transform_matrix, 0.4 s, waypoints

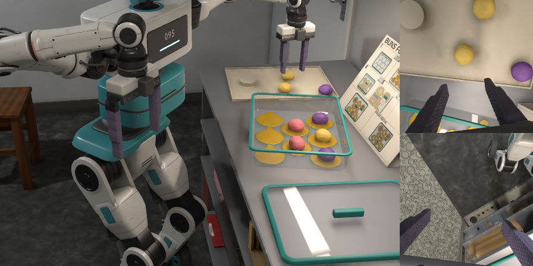R 324 -391 271, 0 0 -100, 0 100 0, 128. L 332 514 121, 0 -1 -100, 65 76 0, 66. Base. Camera 1018 -1239 901, -46 74 -49, 85 53 0
right matrix: -1.000 0.001 0.000 0.324 0.001 1.000 0.001 -0.391 0.000 0.001 -1.000 0.271; gripper: 0.128
left matrix: -0.763 0.646 0.004 0.332 0.646 0.763 -0.008 0.514 -0.008 -0.004 -1.000 0.121; gripper: 0.066
base: 0.000 0.000 0.000

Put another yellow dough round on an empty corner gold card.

right matrix: -1.000 0.001 0.000 0.324 0.001 1.000 0.000 -0.391 0.000 0.000 -1.000 0.271
left matrix: -0.764 0.646 0.001 0.263 0.646 0.764 -0.002 0.647 -0.002 -0.001 -1.000 0.098
